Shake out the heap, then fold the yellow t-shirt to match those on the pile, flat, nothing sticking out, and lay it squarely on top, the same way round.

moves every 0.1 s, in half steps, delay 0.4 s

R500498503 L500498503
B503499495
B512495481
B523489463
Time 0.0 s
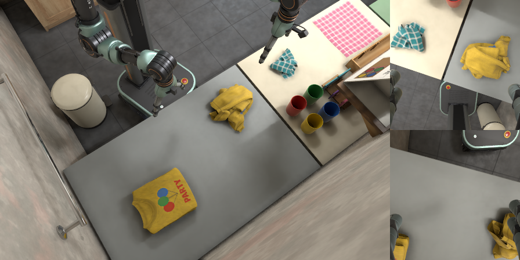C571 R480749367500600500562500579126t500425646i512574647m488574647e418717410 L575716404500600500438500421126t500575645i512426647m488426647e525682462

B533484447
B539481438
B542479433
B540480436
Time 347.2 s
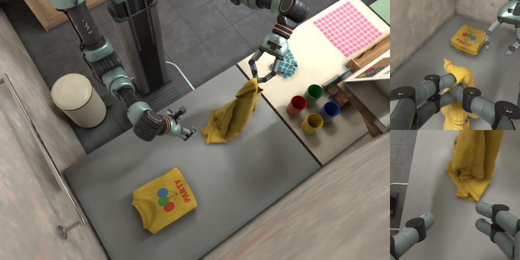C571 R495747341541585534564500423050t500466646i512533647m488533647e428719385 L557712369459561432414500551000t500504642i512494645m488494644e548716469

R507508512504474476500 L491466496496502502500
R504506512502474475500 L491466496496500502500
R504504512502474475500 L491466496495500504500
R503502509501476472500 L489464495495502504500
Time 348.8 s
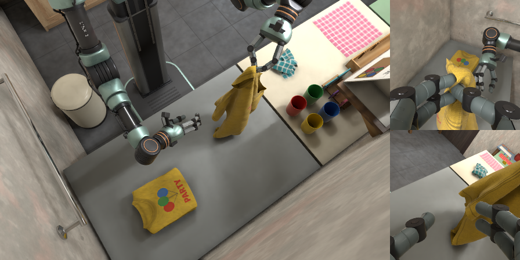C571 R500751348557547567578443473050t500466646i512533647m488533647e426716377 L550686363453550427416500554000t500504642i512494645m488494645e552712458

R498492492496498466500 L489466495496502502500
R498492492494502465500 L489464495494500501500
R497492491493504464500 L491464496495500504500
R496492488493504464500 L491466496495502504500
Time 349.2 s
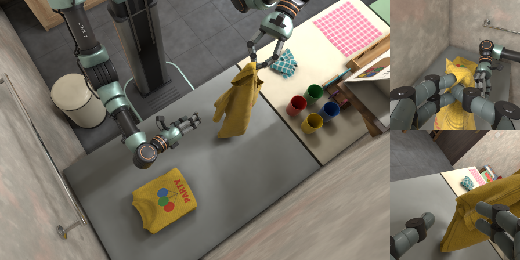C571 R501749348563533571563425479050t500466646i512533647m488533647e425715375 L548679362452547426416500554000t500504642i512494644m488494645e552710454

R495490485493506464500 L491464496496502502500t500484491
R497490483491508466500 L491466496496500502500
R495490482490510467500 L491468496496500502500i500515493
R493490481490512467500 L494480498
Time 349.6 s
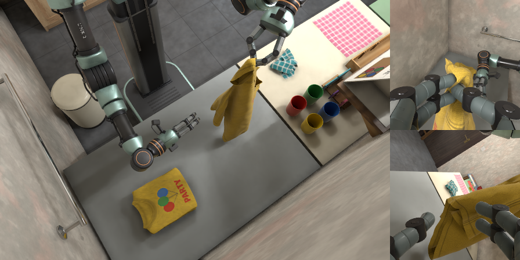C571 R501748345570519569542411482050t500466646i512533647m488533647e424714373 L546673361451544425416500555000t500504642i512494644m488494645e553708450

R492492480489512469500 L497490501
R492492480488514471500
R493490478489516473500
R493494488494510484500
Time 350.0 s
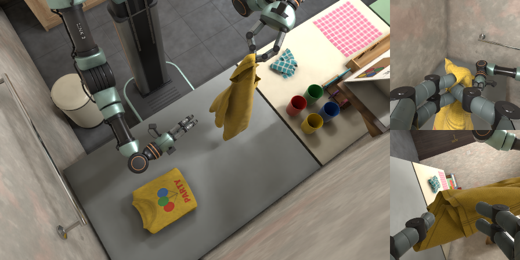C571 R500746341576505565518403487050t500466646i512533647m488533647e424712370 L545666360449541424417500556000t500504642i512494645m488494645e553706446

R496496495497504493500
R499498502
hold
hold
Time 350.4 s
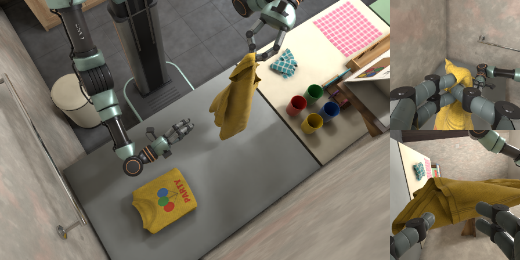C571 R499744337582493557496400494050t500466646i512533647m488533647e423711369 L545665359449541424417500556000t500504642i512494645m488494645e553705445

hold
hold
R498496506
hold
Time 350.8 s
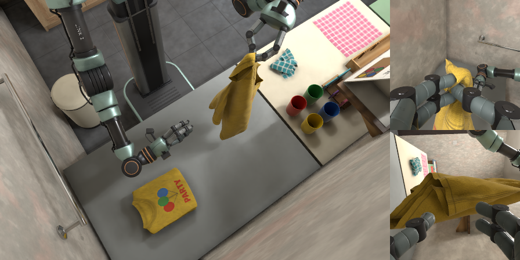C571 R499744336583491556493400495050t500466646i512533647m488533647e423711368 L545665359449541424417500556000t500504642i512494645m488494645e553705445

R498498503
hold
hold
hold
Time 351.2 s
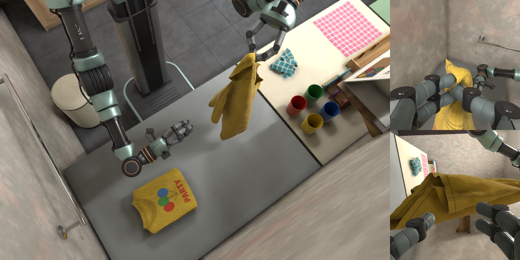C571 R499744336583491556493400495050t500466646i512533647m488533647e423711368 L545665359449541424417500556000t500504642i512494645m488494645e553705445

hold
hold
hold
hold
